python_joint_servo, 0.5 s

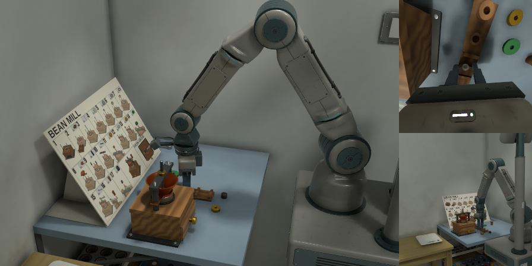R joints -14 27 -10 121 8 33 -22, 483 39 28, 0 0 -100, 34 -94 0, 32. Torso joints 432. Camera 169 1090 767, 23 -86 -46, -97 -26 1
arm.servo_j([-0.241, 0.471, -0.177, 2.105, 0.143, 0.579, -0.379])
arm.gripper.move(0.032)
torso.move(0.432)

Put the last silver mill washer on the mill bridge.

arm.servo_j([-0.245, 0.450, -0.181, 2.105, 0.137, 0.599, -0.374])
arm.gripper.move(0.000)
